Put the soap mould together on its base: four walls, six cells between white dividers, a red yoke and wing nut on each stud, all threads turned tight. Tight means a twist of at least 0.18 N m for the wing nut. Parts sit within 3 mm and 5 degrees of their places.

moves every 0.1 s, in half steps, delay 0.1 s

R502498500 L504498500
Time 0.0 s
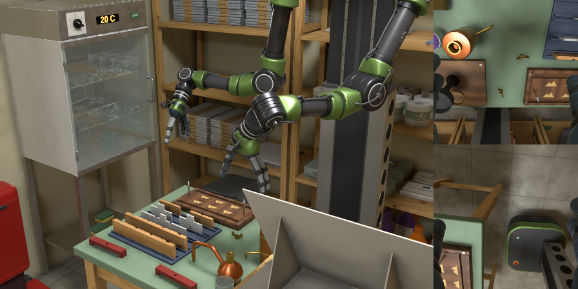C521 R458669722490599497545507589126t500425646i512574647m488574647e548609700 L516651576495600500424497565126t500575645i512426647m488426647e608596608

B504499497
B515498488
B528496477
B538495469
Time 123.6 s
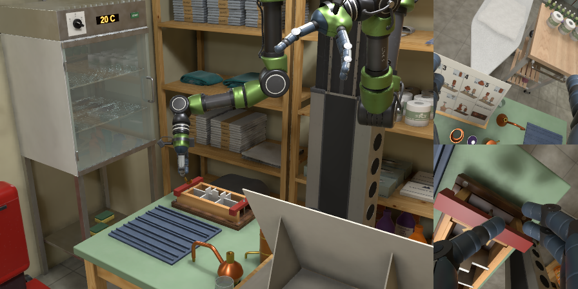C521 R467683666500600501499499600017t500491640i512525646m488525647e550605684 L550553518453559434412472539126t500575645i512426647m488426647e610601583

R550426462488460517500t500484505
R578440437484438525500t500485505
R602468419481422526500t500490503
R613496410484416519500
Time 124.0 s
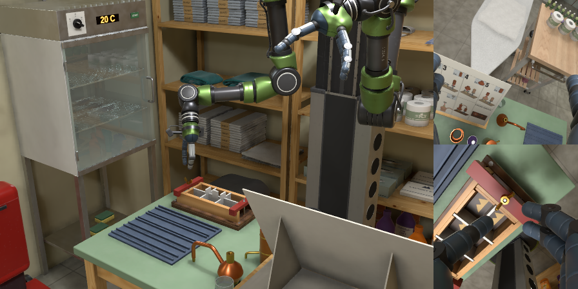C521 R475672659491599493475504597031t500477645i512525646m488525647e559604684 L550553517453559434412472538126t500575645i512426647m488426647e610601583

R617512409492416503500
R617520409499422494500
R619522411503428488500
R621522413501434490500
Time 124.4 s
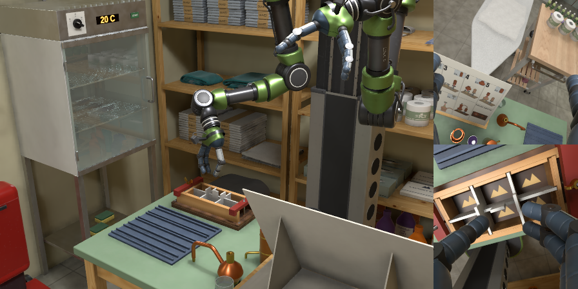C521 R495674643493599486433506574034t500474646i512525646m488525647e567602691 L551553517453559434412472538126t500575645i512426647m488426647e610601583

R622522415499442494500
R626524417498448496500
R630528420500454498500
R628538424506458499500
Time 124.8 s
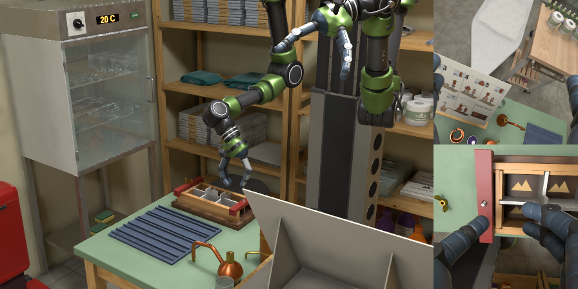C521 R516678628501599486412507547034t500474646i512525646m488525647e562602700 L550553517453559434412472538126t500575645i512426647m488426647e610601583

R625552427512462501500
R615570434516466501500
R602586443518472504500
R578586457516478503500
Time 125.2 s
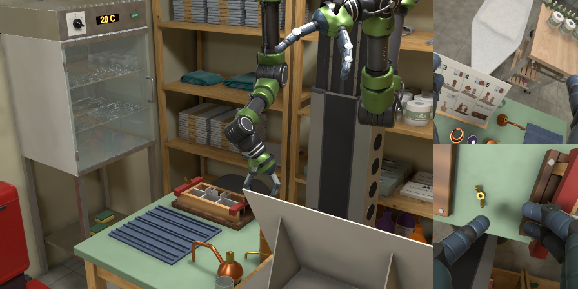C521 R536687616502600494404503527034t500474646i512525646m488525647e550604701 L550553517453559434412472538126t500575645i512426647m488426647e610601583

R551570475
R527546488504494500500
R512524497
hold
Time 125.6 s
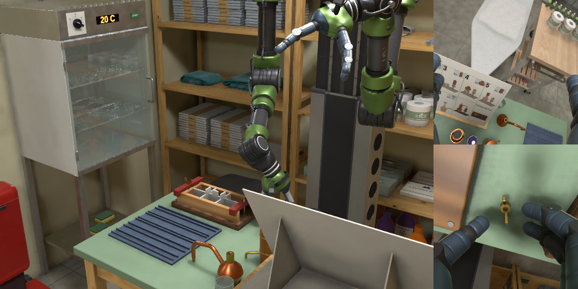C521 R545698611500600500402500520034t500474646i512525646m488525647e544605692 L550553517453559434412472538126t500575645i512426647m488426647e610601583

hold
hold
hold
R500514502t500504500i500496500m500495500
